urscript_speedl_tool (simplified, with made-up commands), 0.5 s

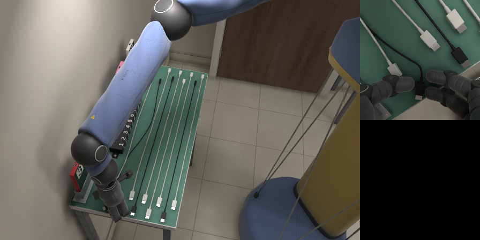R -182 1085 470, -4 100 7, 58 8 -81, 17, tips 0 -20 159, 15 19 161, -15 19 160. Base. Camera 1889, 3 79 61, 100 -4 0

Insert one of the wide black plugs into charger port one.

speedl(in_tool([0.000, 0.001, 0.006, -0.01, 0.00, 0.05]), a=5)
rq_move(225)
set_thumb([0.000, 0.000, 0.000])
set_index([0.000, 0.000, 0.000])
set_middle([0.000, 0.000, 0.000])
set_base([0.000, 0.000, 0.000])
